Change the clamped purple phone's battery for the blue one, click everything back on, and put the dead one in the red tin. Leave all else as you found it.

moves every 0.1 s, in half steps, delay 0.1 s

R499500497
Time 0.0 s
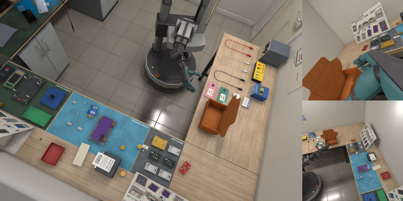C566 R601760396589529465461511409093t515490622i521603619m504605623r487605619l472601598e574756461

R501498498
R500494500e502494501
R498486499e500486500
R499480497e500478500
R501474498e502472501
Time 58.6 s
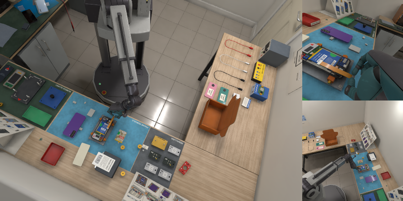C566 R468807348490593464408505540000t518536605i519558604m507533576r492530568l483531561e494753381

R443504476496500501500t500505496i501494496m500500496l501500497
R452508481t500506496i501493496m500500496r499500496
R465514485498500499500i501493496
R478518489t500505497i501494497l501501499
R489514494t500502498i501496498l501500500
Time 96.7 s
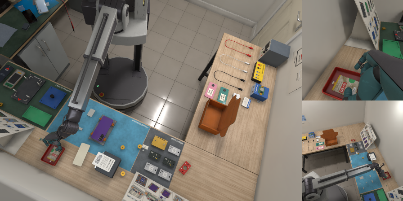C566 R385795295488580442409514538027t516515608i516580607m507535580r492529572l483531564e424750339

R525454567515498500500r500501503l500502504
R524462558514498502500r499501503l500501502
R519468546512500502500r499501503l500501502
R515476534510500501500l500500502
R508486521
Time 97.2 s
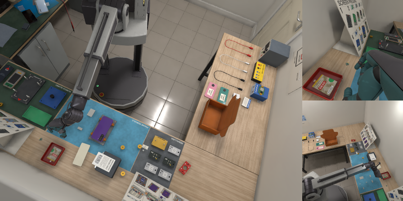C566 R391784312487587452408508539028t516515608i516580607m507536586r491531577l482532569e430737352

R503494509503500499500l500500502
hold
Rm500500501
hold
hold
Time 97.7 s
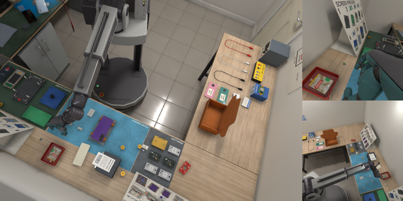C566 R392783314488588454408508539028t516515608i516580607m507536586r491531578l482532570e431735354

hold
hold
hold
hold
hold
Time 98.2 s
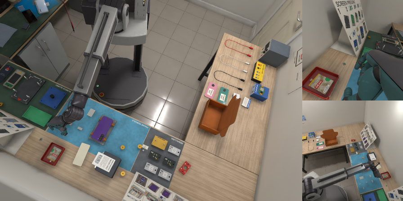C566 R392783314488588454408508539028t516515608i516580607m507536587r491531578l482532570e431735354

done
